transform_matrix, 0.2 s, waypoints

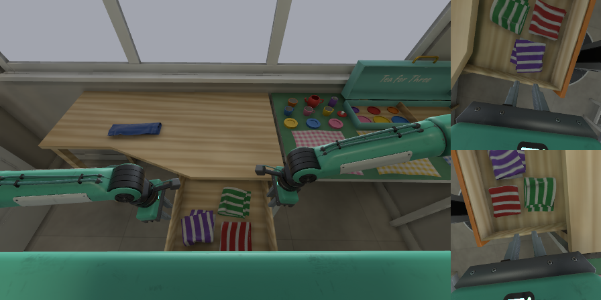R 372 -156 810, -3 20 -98, 100 0 -3, 25. L 334 190 802, 0 -21 -98, -100 -4 0, 28. Base. Head 0 52. Camera 129 0 1396, 61 0 -79, 0 -100 0
right matrix: 0.009 1.000 -0.026 0.372 0.980 -0.003 0.197 -0.156 0.196 -0.027 -0.980 0.810; gripper: 0.025
left matrix: 0.038 -0.999 0.004 0.334 -0.976 -0.038 -0.212 0.190 0.212 0.004 -0.977 0.802; gripper: 0.028
base: 0.000 0.000 0.000
head: -0.002 0.907

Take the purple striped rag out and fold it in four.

right matrix: 0.009 1.000 -0.026 0.372 0.980 -0.003 0.197 -0.156 0.197 -0.027 -0.980 0.810
left matrix: 0.092 -0.996 0.009 0.338 -0.978 -0.092 -0.190 0.186 0.190 0.008 -0.982 0.800
